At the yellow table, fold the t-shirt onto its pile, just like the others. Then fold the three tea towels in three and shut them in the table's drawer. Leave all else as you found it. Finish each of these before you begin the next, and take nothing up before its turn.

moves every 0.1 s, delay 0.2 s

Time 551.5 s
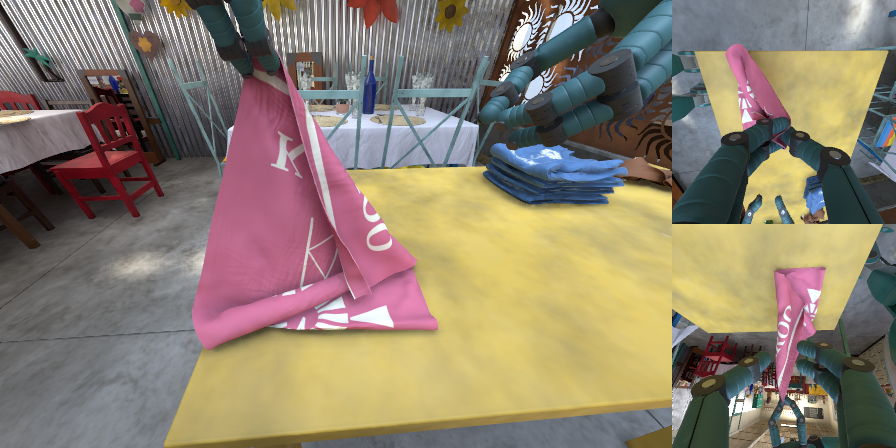C535 R539508307428569509495507400027t500477645i512522646m488521646e630461247 L483491312514597522497478598000t500504646i512498647m488495647e404451280 E500535

R501489504499502510500 L506467506504499498500
R501490504500502510500 L506467505504499498500
R500490503500502510500 L506467505505499498500i500519489
R500490503500501510500 L506466505505499498500
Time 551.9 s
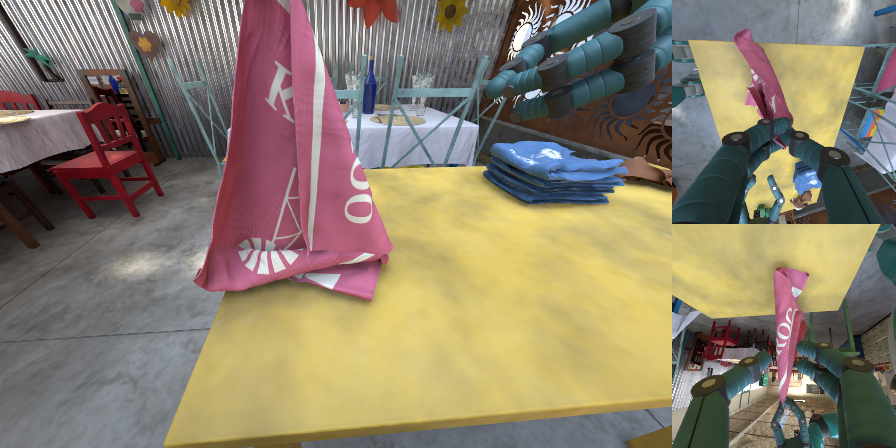C535 R539503309419557511491506401027t500477645i512522646m488521646e632463244 L485476314517595528495472596000t500503646i512499647m488495647e406444280 E500535

R501490503500501510500 L505467505504498498500
R501491503499502510500e502504495 L505466505504498498500
R500492503499502510500 L505466505504499498500
R500491503500502510500 L505466505505499498500
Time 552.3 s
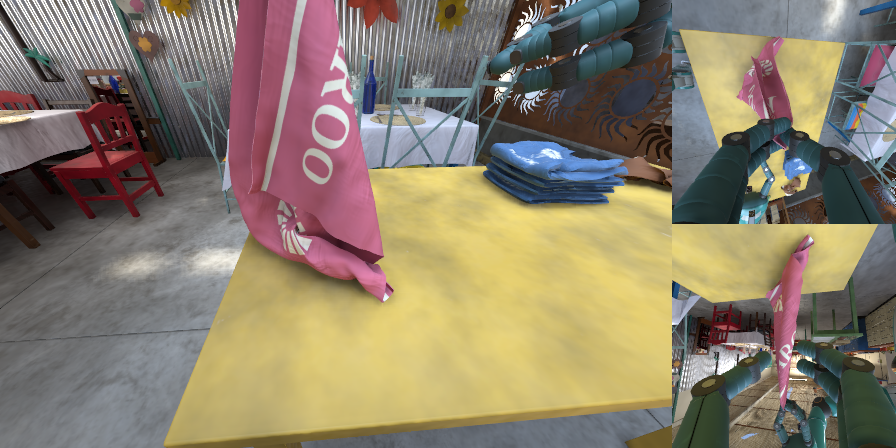C535 R539499310411544513488504401027t500477645i512522646m488521646e633465242 L488461316519592535492466594000t500504646i512499646m488495647e410437279 E500535

R500493502500502510500 L504469505504499498500
R500492502500502510500 L504467504504499498500
R500494502499501508500 L504471503504499498500e506484495
R500495502499501507500 L503476503504499498500
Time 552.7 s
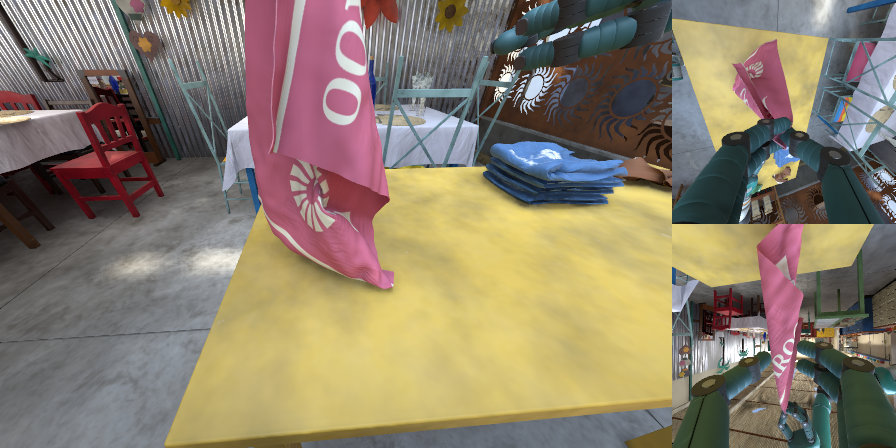C535 R538495311407532515485502401027t500477645i512522646m488521646e633469240 L490449318521590539490462592000t500503646i512499646m488495647e413431278 E500535

R500496501500501505500 L501483502
R500498501500501504500 L501488501502499499500
R500499500 L501494501
hold
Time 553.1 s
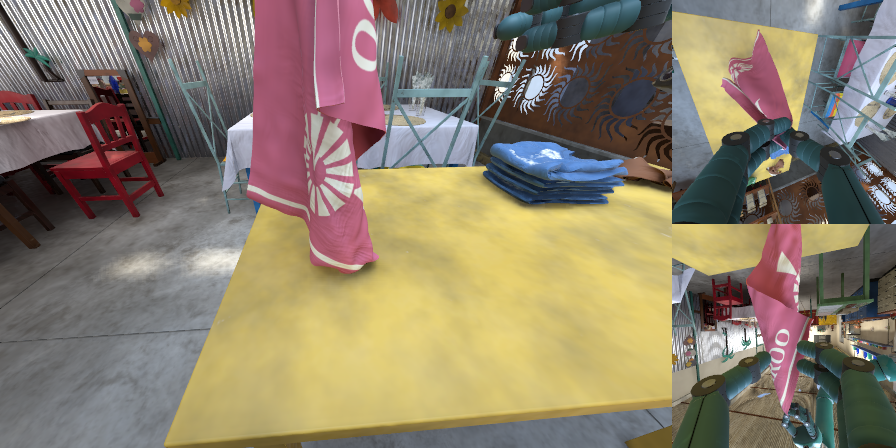C535 R538493312405525516483500401027t500477645i512522646m488521646e634472239 L490441319522587543488458590000t500503646i512499646m488495647e415426276 E500535

hold
hold
hold
hold
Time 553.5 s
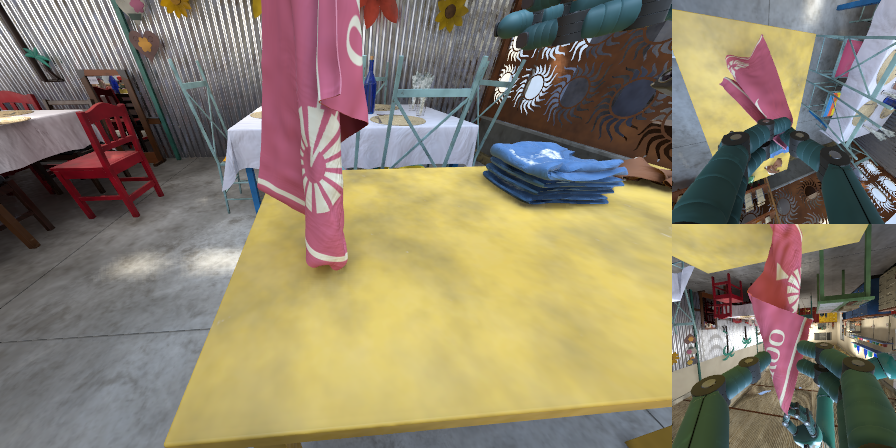C535 R538493312404524516483500401027t500477645i512522646m488521646e634472239 L491440319522587544487458590000t500503646i512499646m488495647e415426276 E500535

hold
hold
hold
hold
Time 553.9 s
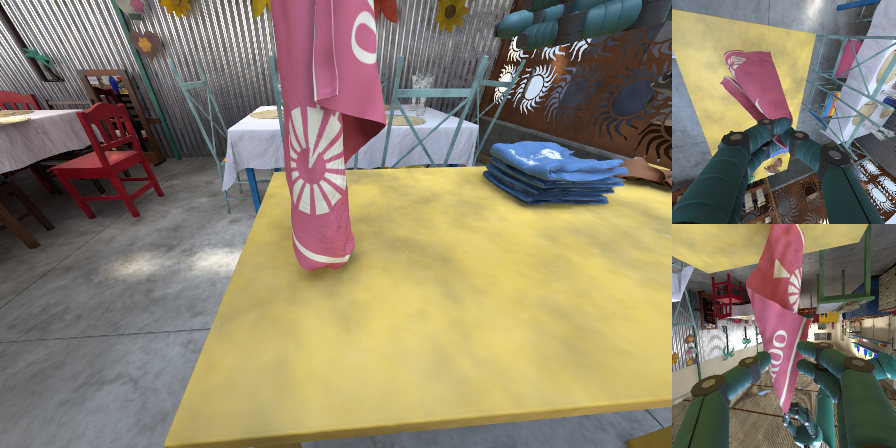C535 R538493312404524516483500401027t500477645i512522646m488521646e634472239 L491440319522587544487458590000t500503646i512499646m488495647e415426276 E500535

E500490
E500465
E500435
E500414
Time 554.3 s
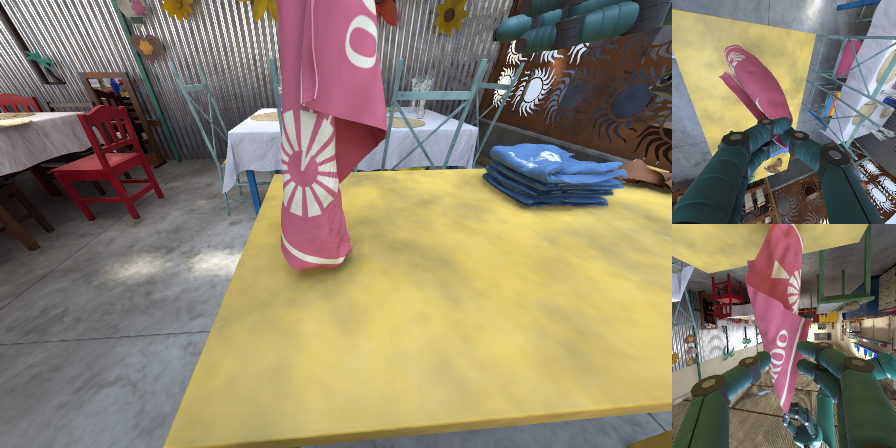C530 R538495311404524516483500401027t500477645i512522646m488521646e634474238 L491442319522587544487458590000t500503646i512499646m488495647e415428276 E500531

E500415
E500438
hold
hold
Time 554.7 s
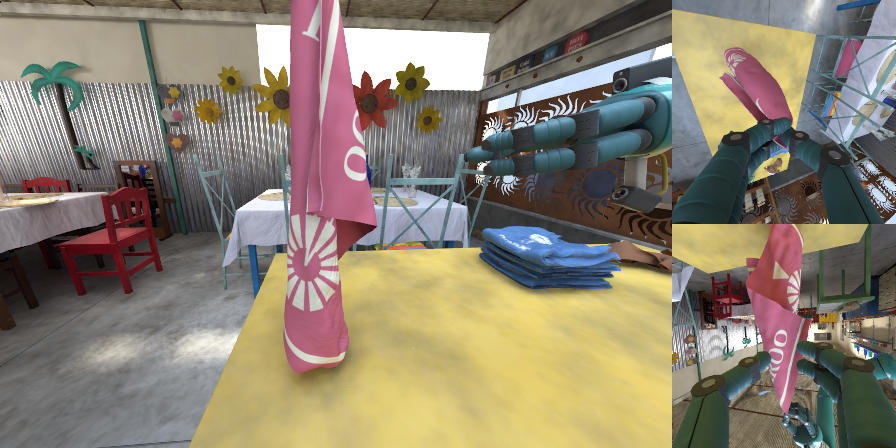C511 R538502310404524516483500401027t500477645i512522646m488521646e634481238 L491449318522587544487458590000t500503646i512499646m488495647e415435275 E500512

hold
hold
hold
hold
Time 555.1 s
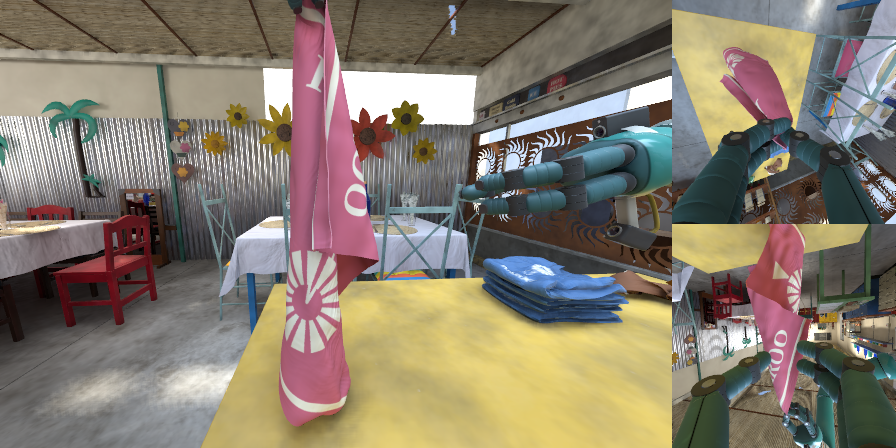C510 R538503310404524516483500401027t500477645i512522646m488521646e634481238 L491450318522587544487458590000t500503646i512499646m488495647e415436275 E500510

hold
hold
hold
hold
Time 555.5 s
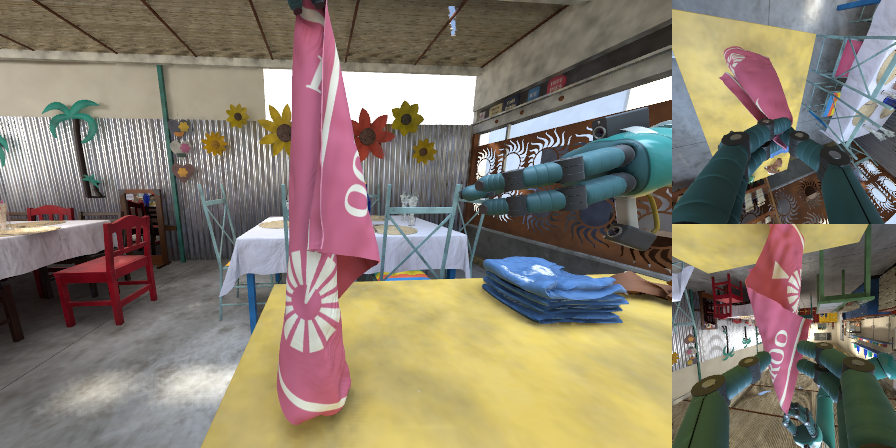C510 R538503310404524516483500401027t500477645i512522646m488521646e634481238 L491450318522587544487458590000t500503646i512499646m488495647e415436275 E500510

hold
hold
hold
Lt500474483
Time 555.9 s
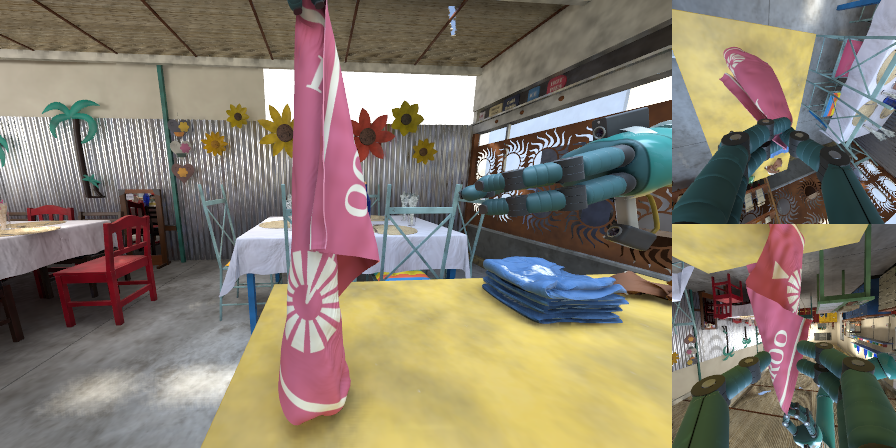C510 R538503310404524516483500401027t500477645i512522646m488521646e634481238 L491450318522587544487458590000t500503646i512499646m488495647e415436275 E500510

hold
hold
hold
hold
hold
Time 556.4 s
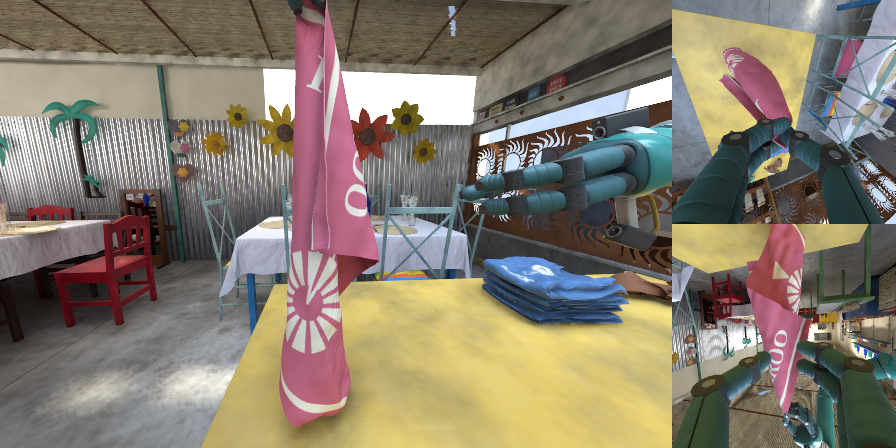C510 R538503310404524516483500401027t500477645i512522646m488521646e634481238 L491450318522587544487458590000t500503646i512499646m488496647e415436275 E500510

hold
hold
hold
hold
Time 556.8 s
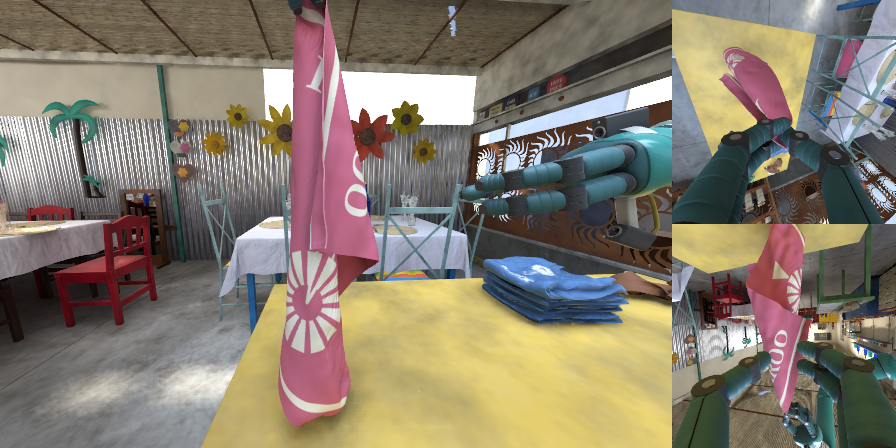C510 R538503310404524516483500401027t500477645i512522646m488521646e634481238 L491450318522587544487458590000t500503646i512499646m488496647e415436275 E500510

hold
hold
hold
hold
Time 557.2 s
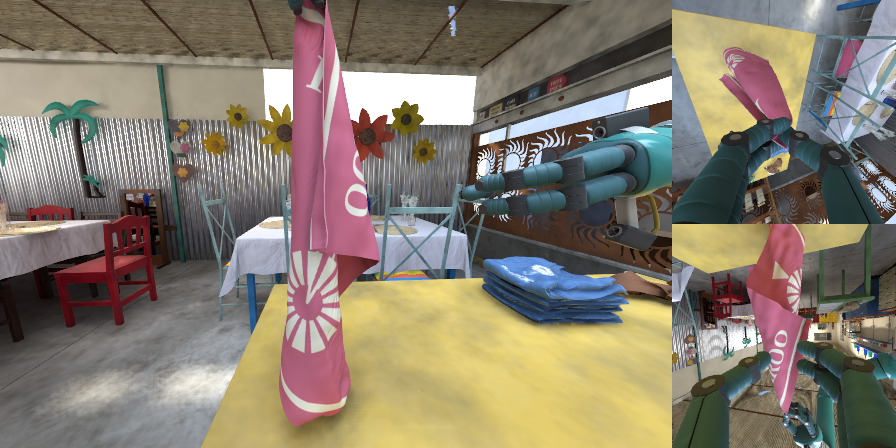C510 R538503310404524516483500401027t500477645i512522646m488521646e634481238 L491450318522587544487458590000t500503646i512499646m488496647e415436275 E500510

hold
hold
hold
hold
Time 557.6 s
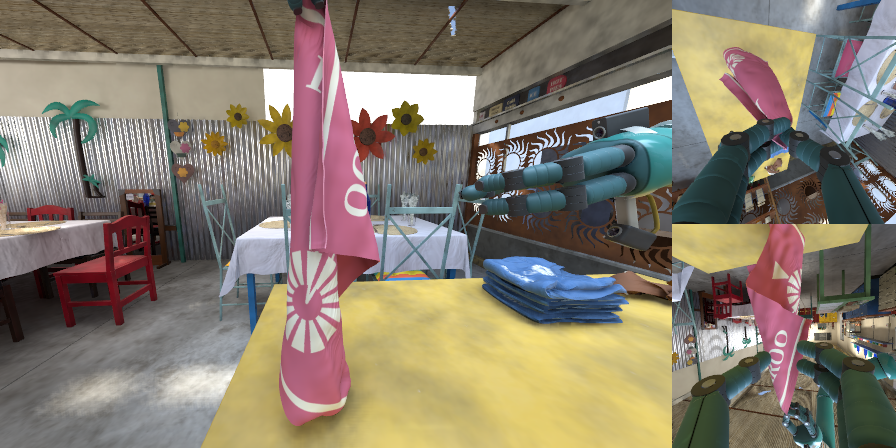C510 R538503310404524516483500401027t500477645i512522646m488521646e634481238 L491450318522587544487458590000t500503646i512499646m488496647e415436275 E500510

hold
hold
hold
hold
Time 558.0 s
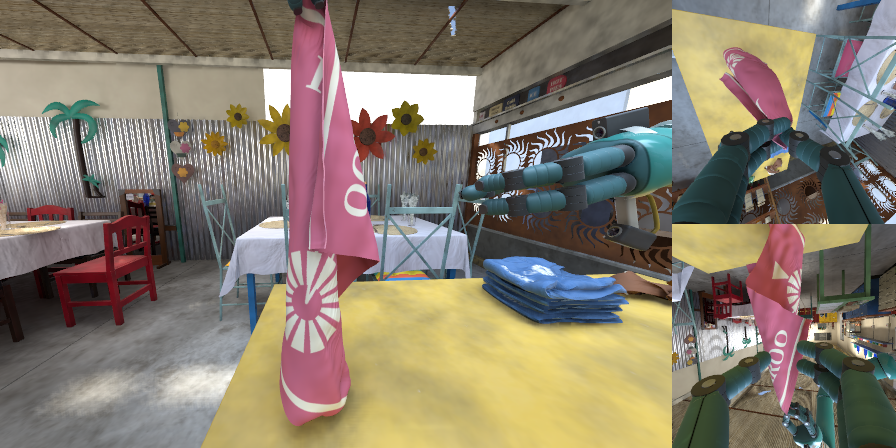C510 R538503310404524516483500401027t500477645i512522646m488521646e634481238 L491450318522587544487458590000t500503646i512499646m488496647e415436275 E500510

hold
hold
hold
hold
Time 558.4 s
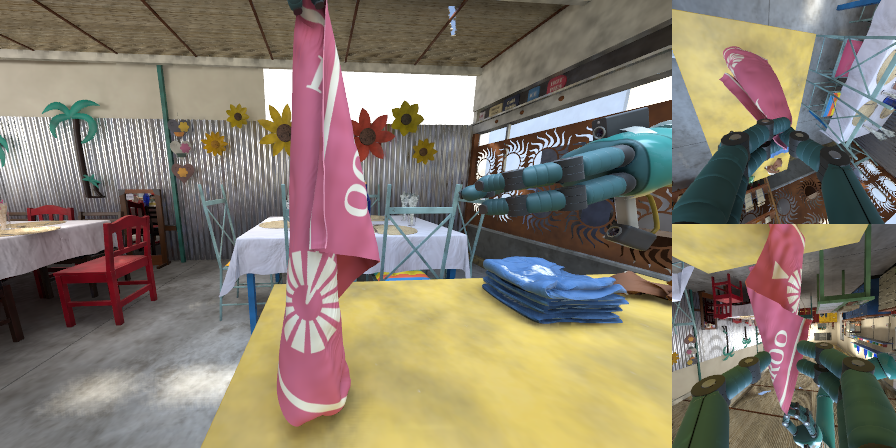C510 R538503310404524516483500401027t500477645i512522646m488521646e634481238 L491450318522587544487458590000t500503646i512498647m488496647e415436275 E500510

hold
hold
hold
hold
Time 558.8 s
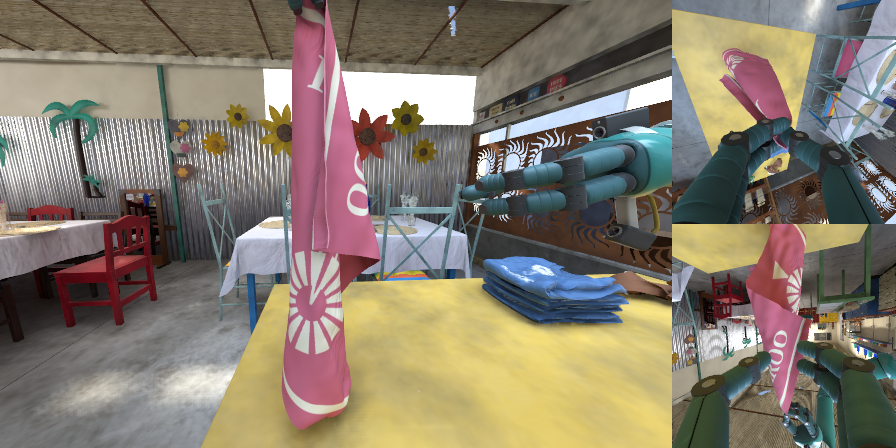C510 R538503310404524516483500401027t500477645i512522646m488521646e634481238 L491450318522587544487458590000t500503646i512498647m488496647e415436275 E500510

hold
hold
hold
hold
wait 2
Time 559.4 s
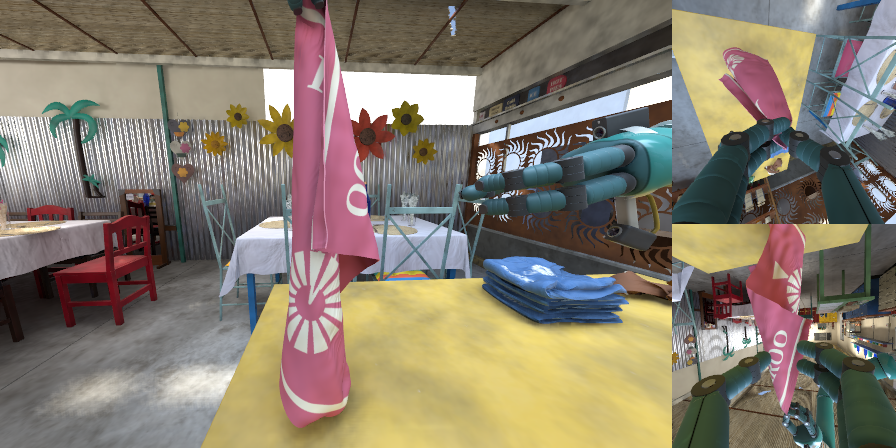C510 R538503310404524516483500401027t500477645i512522646m488521646e634481238 L491450318522587544487458590000t500503646i512498647m488496647e415436275 E500510

hold
hold
hold
hold
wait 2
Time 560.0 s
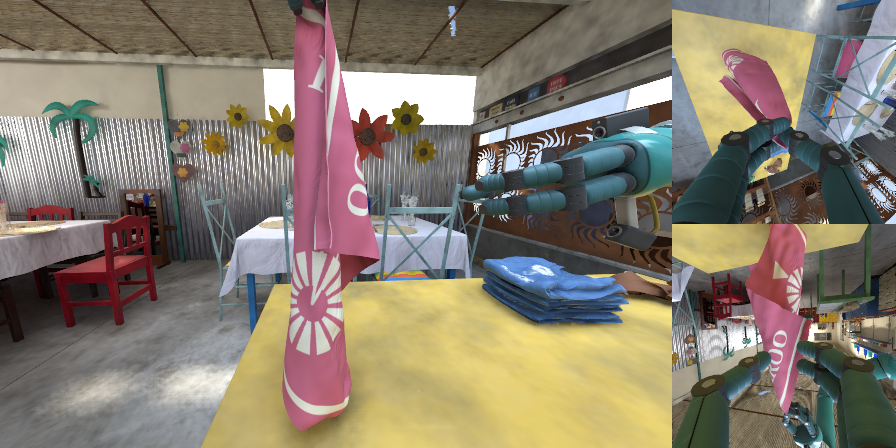C510 R538503310404524516483500401027t500477645i512522646m488521646e634481238 L491450318522587544487458590000t500503646i512498647m488496647e415436275 E500510

hold
hold
hold
hold
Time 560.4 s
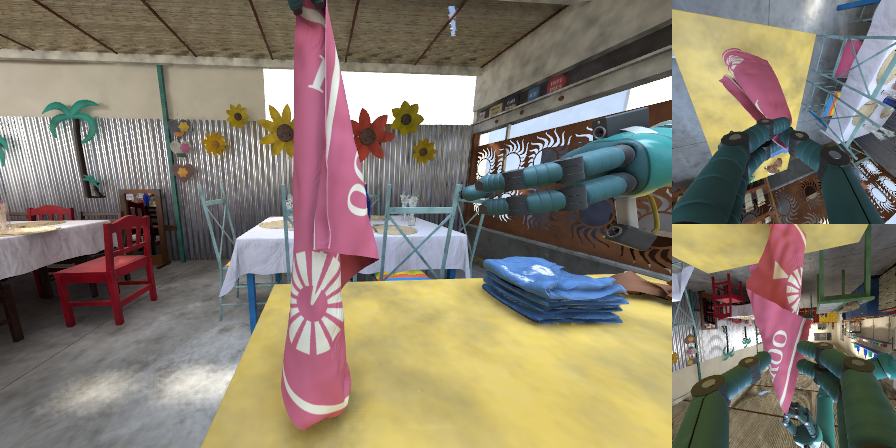C510 R538503310404524516483500401027t500477645i512522646m488521646e634481238 L491450318522587544487458590000t500503646i512498647m488496647e415436275 E500510

hold
hold
hold
hold
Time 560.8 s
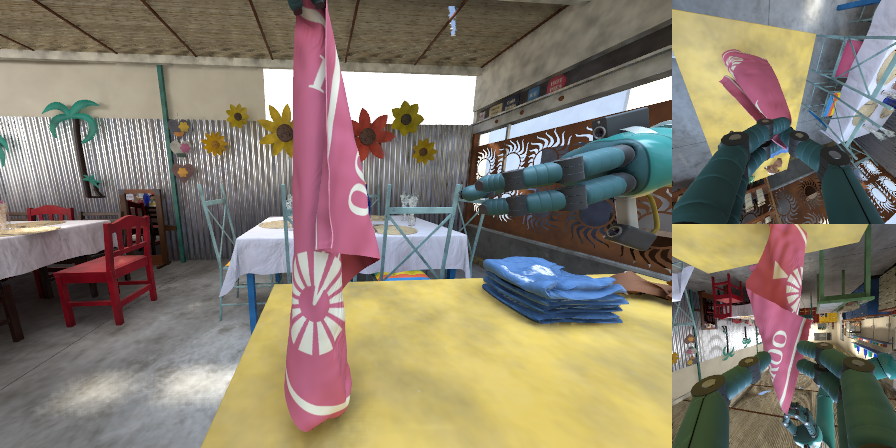C510 R538503310404524516483500401027t500477645i512522646m488521646e634481238 L491450318522587544487458590000t500503646i512498647m488496647e415436275 E500510

hold
hold
hold
hold
hold
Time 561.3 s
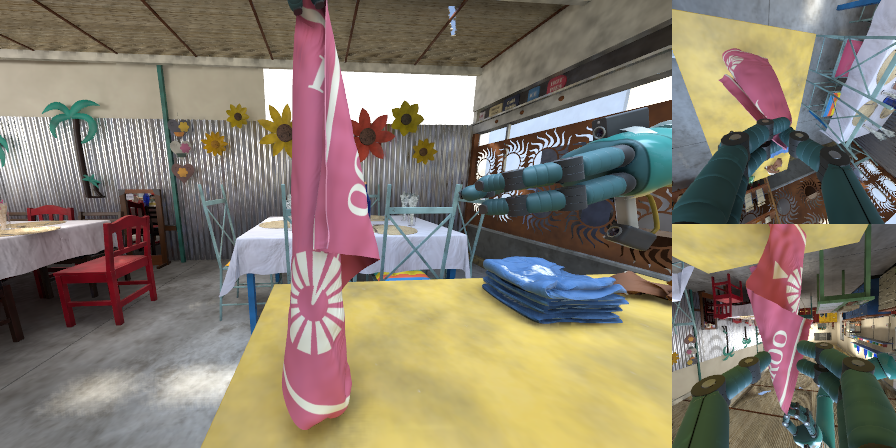C510 R538503310404524516483500401027t500477645i512522646m488521646e634481238 L491450318522587544487458590000t500503646i512498647m488496647e415436275 E500510

Lm500520489
hold
hold
hold
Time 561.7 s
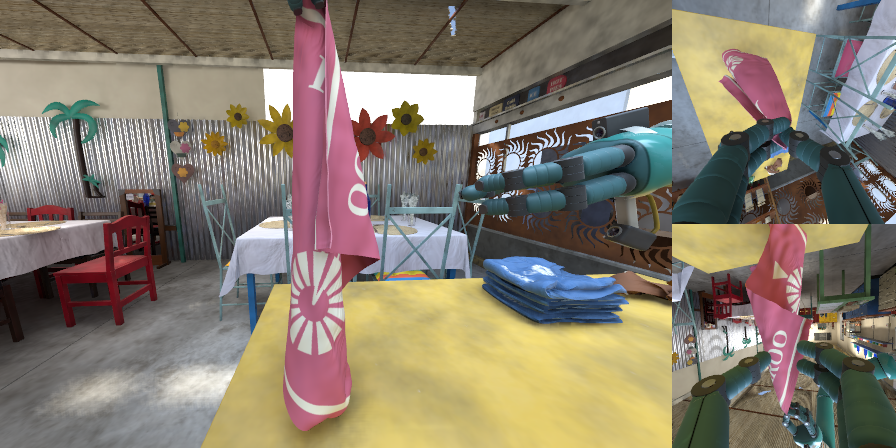C510 R538503310404524516483500401027t500477645i512522646m488521646e634481238 L491450318522587544487458590000t500503646i512498647m488496647e415436275 E500510

hold
hold
hold
hold
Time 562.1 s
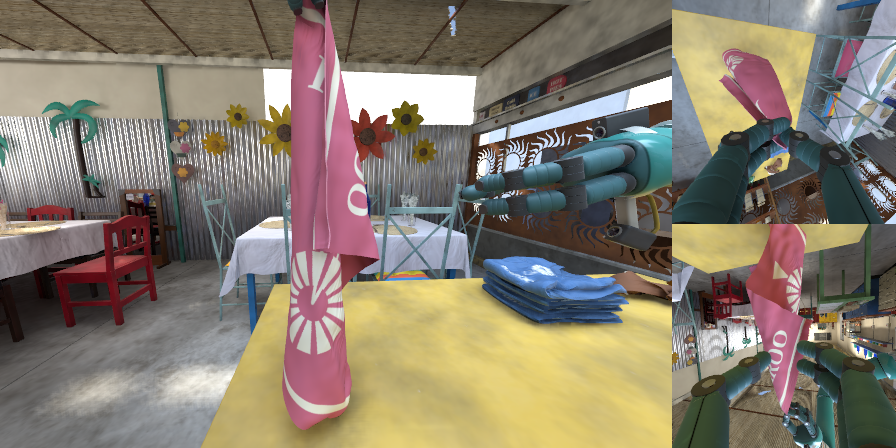C510 R538503310404524516483500401027t500477645i512522646m488521646e634481238 L491450318522587544487458590000t500503646i512498647m488496647e415436275 E500510

hold
hold
hold
hold
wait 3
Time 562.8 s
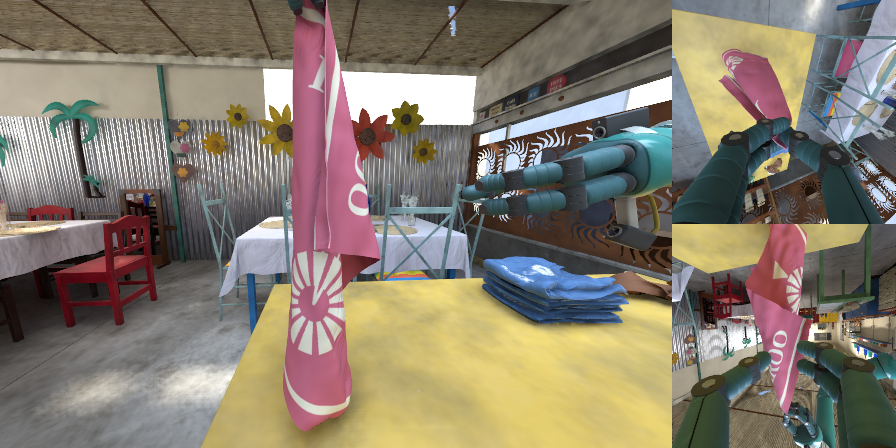C510 R538503310404524516483500401027t500477645i512522646m488521646e634481238 L491450318522587544487458590000t500503646i512498647m488496647e415436275 E500510

hold
hold
hold
hold
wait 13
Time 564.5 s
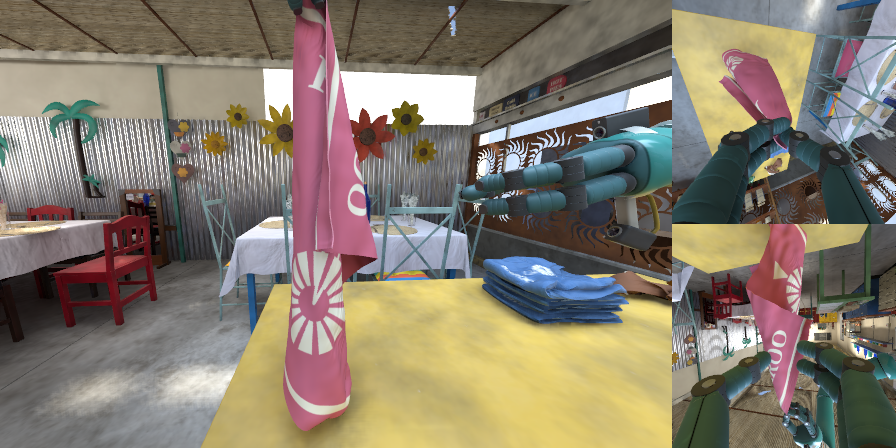C510 R538503310404524516483500401027t500477645i512522646m488521646e634481238 L491450318522587544487458590000t500503646i512498647m488495647e415436275 E500510

hold
hold
hold
hold
hold
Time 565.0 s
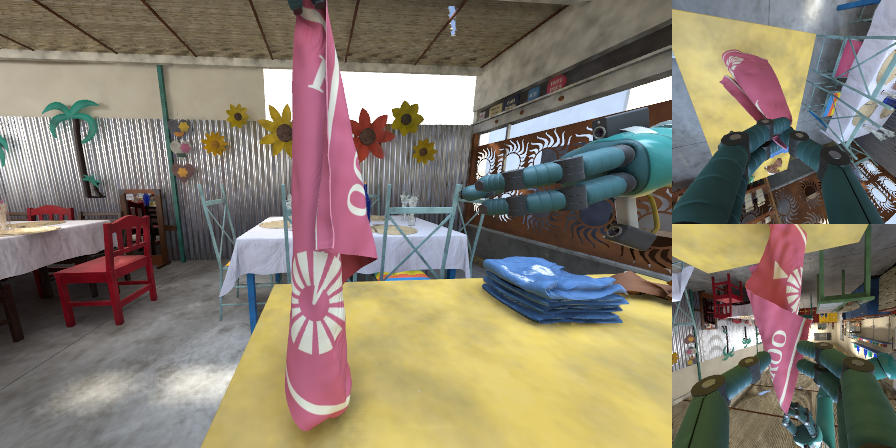C510 R538503310404524516483500401027t500477645i512522646m488521646e634481238 L491450318522587544487458590000t500503646i512499647m488495647e415436275 E500510

hold
hold
hold
hold
hold
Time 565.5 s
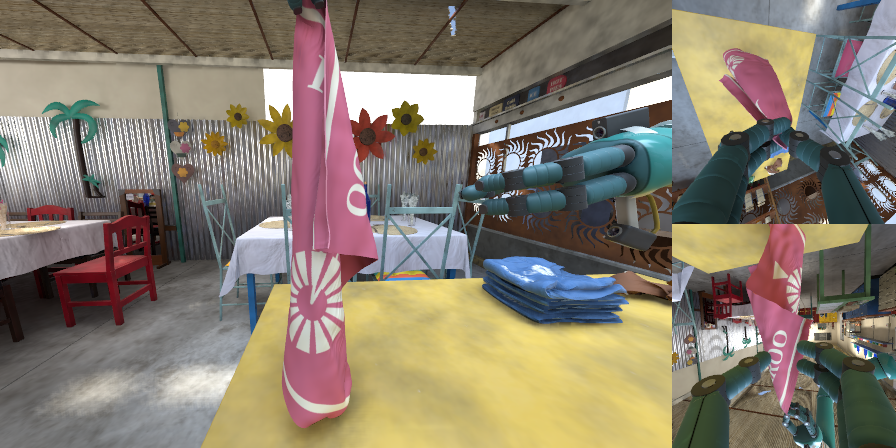C510 R538503310404524516483500401027t500477645i512522646m488521646e634481238 L491450318522587544487458590000t500503646i512499646m488495647e415436275 E500510

hold
hold
hold
hold
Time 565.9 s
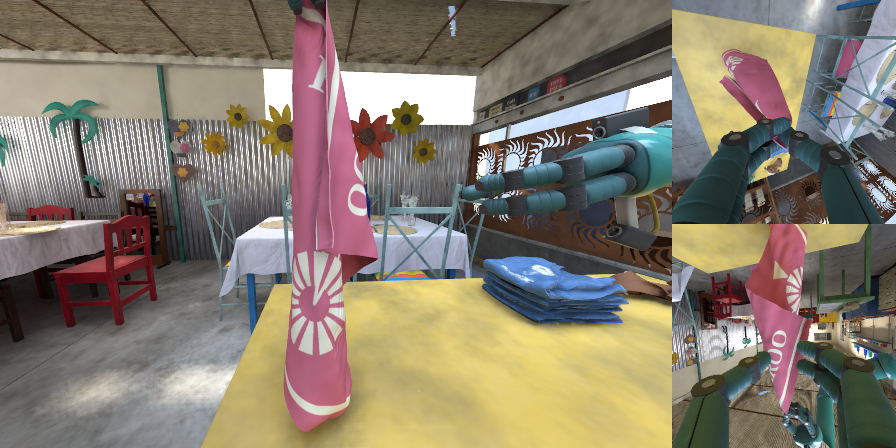C510 R538503310404524516483500401027t500477645i512522646m488521646e634481238 L491450318522587544487458590000t500503646i512499646m488495647e415436275 E500510

hold
hold
hold
hold
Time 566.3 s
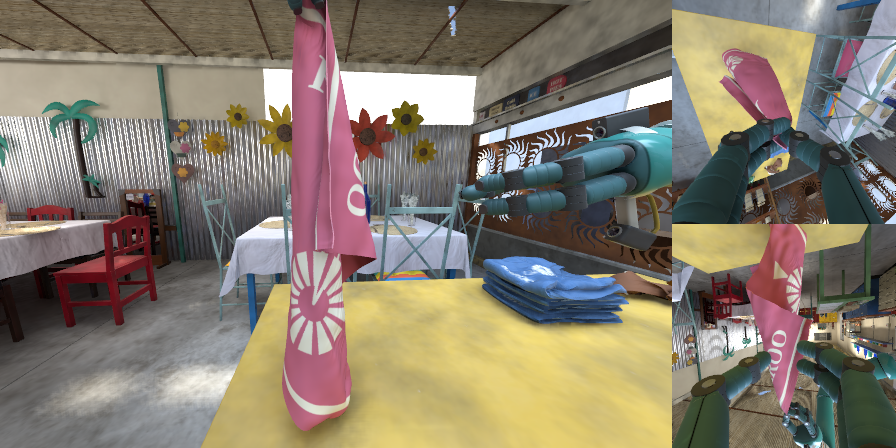C510 R538503310404524516483500401027t500477645i512522646m488521646e634481238 L491450318522587544487458590000t500503646i512499646m488496647e415436275 E500510

hold
hold
hold
hold
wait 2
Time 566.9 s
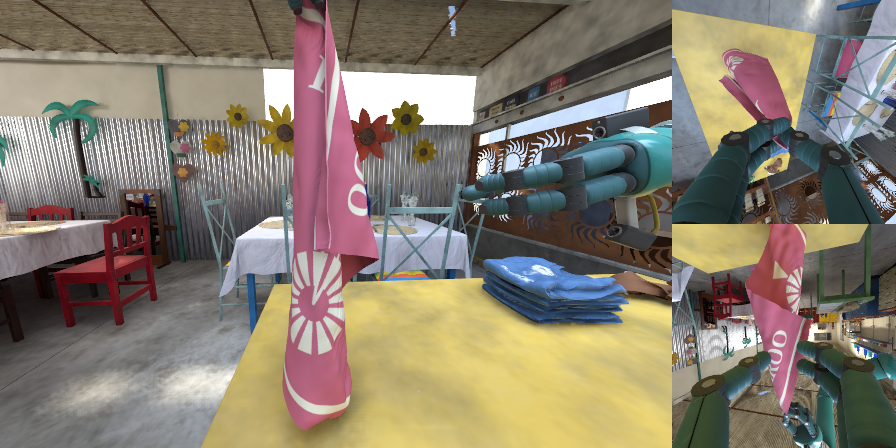C510 R538503310404524516483500401027t500477645i512522646m488521646e634481238 L491450318522587544487458590000t500503646i512499646m488496647e415436275 E500510

hold
hold
hold
hold
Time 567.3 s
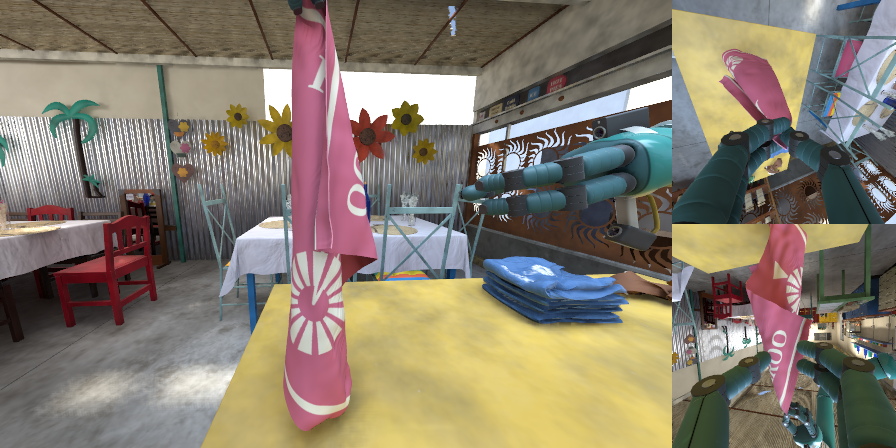C510 R538503310404524516483500401027t500477645i512522646m488521646e634481238 L491450318522587544487458590000t500503646i512499646m488496647e415436275 E500510

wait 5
R499500500 L500500500500498500500
R498500500500499500500t500506498i500496499m500496499 L500499500500496500500
R497499500t500503500i500497500m500498500 L501498500500494501500
R496499500500499500500t500506498i500496499m500496499 L501498500500492501500
R495499499500499500500t500512496i500491497m500491497 L501497501500490500500
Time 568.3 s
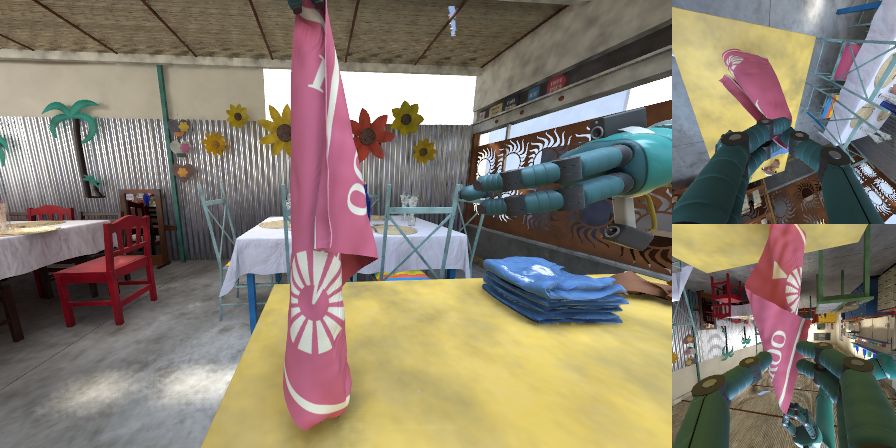C510 R537502310404524515484500401022t500481644i512520646m488519646e633482238 L491449318519587545483458589000t500503646i512499646m488496647e417435275 E500510

R494500499500498500500t500501500i500499500m500499500 L500497501500488500500
R493499499t500495503i500502502m500503502 L500497501500487500500
R494499500500498500500t500492503 L501497500500487500500
R494499500 L501496500500487500500e509486494
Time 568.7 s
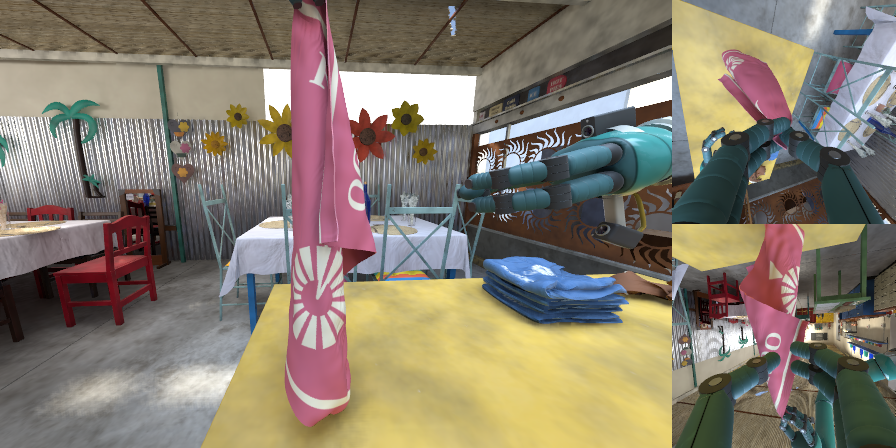C510 R535502310404524513486500401018t500482645i512517646m488518646e633482240 L491448318510587547466458584000t500503646i512498647m488496647e420432274 E500510

R494500499500498500500i500501500 L500496501500487500500e508483491
R493500499 L500496501501487500500e509486493
R493499500500498500500 L500496500500487500500e511486493
R493500500 L501498501500487500500e511486493
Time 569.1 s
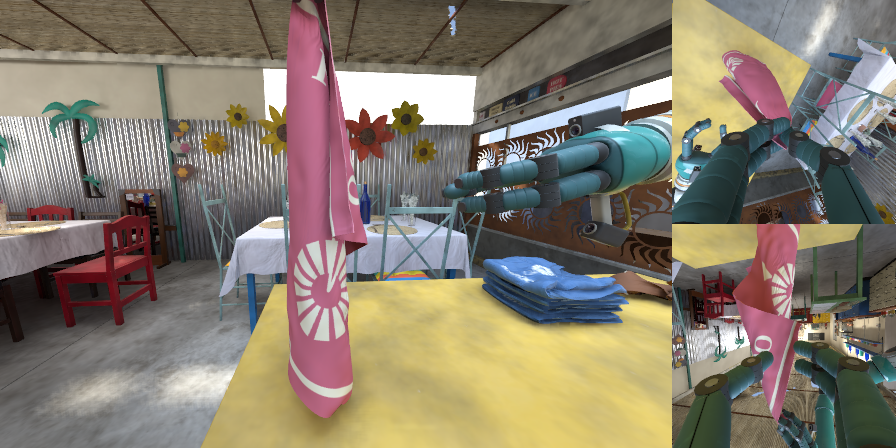C510 R532502310404524511489500401022t500480645i512519647m488519647e631483242 L491446318502587549452458577000t500503646i512498647m488496647e424426272 E500510

R494498500500498500500 L501496501501487500500
R494499499 L500497501500487500500e513489494
R494498499501499500500 L500495500500487500500e513485490
R495499499501499500500 L501496500500489500500e511489492
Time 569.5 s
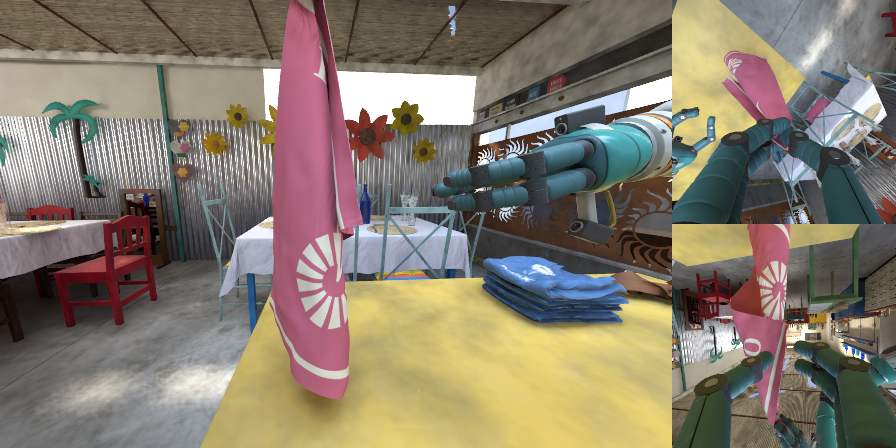C510 R529501309403524508492500400022t500480645i512519647m488519647e630484245 L491445319491587548436458564000t500502646i512498647m488496647e429421269 E500510

R496502499499498500500 L501500501500491500500
R496499501 L501498501500493500500
L500499501500495500500e505495496
L499499500
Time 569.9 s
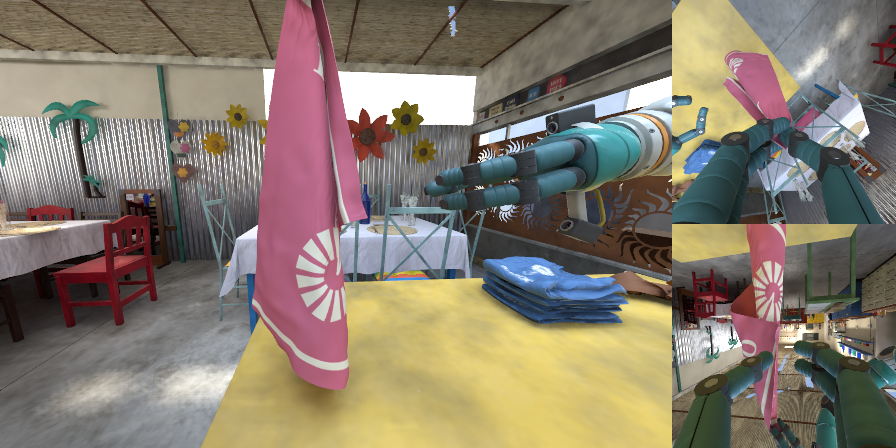C510 R527501309403524506494500400022t500480645i512519647m488519647e629484246 L491444319486587546429458556000t500502646i512498647m488496647e434418267 E500510

hold
hold
R499500500
hold
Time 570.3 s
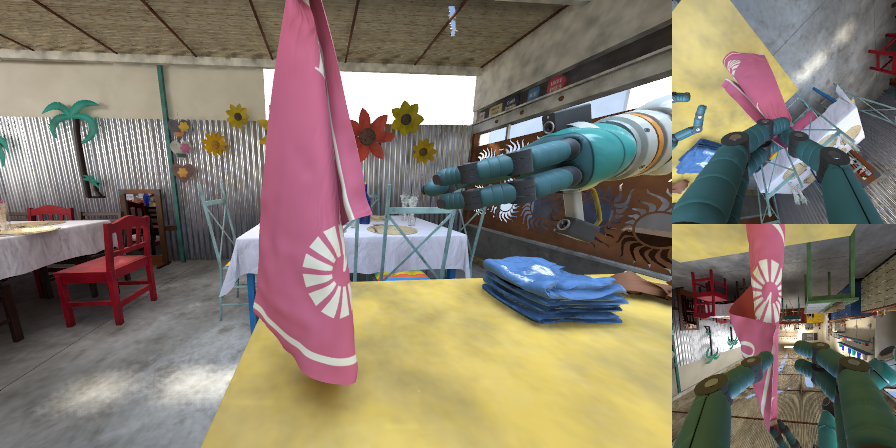C510 R527501309403524506494500400022t500480645i512519647m488519647e629484247 L491444319485587546427458555000t500502645i512498647m488496647e434417266 E500510

hold
hold
hold
hold
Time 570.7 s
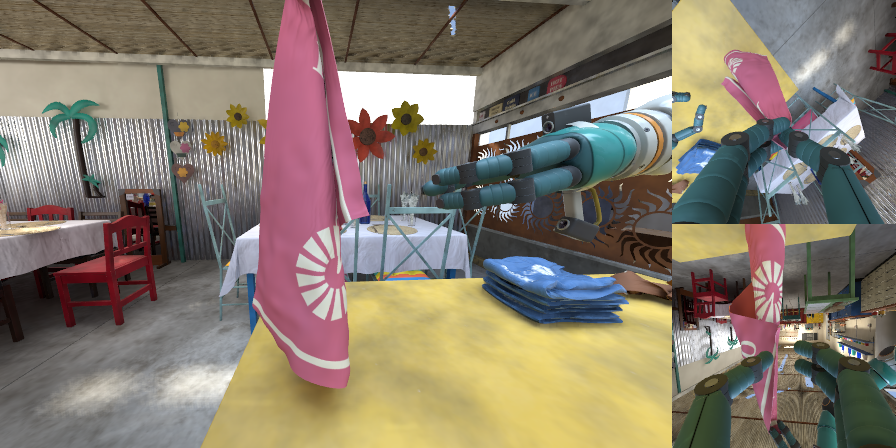C510 R527501309403524506494500400022t500480645i512519647m488519647e629484247 L491444319485587546428458555000t500502645i512498647m488496647e434417266 E500510

hold
hold
hold
hold
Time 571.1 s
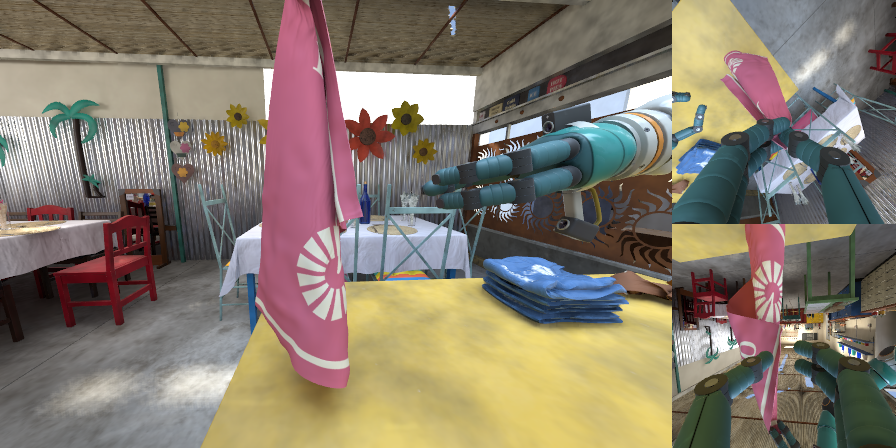C510 R527501309403524506494500400022t500480645i512519647m488519647e629484247 L491444319485587546428458555000t500502645i512498647m488496647e434417266 E500510

hold
hold
hold
hold
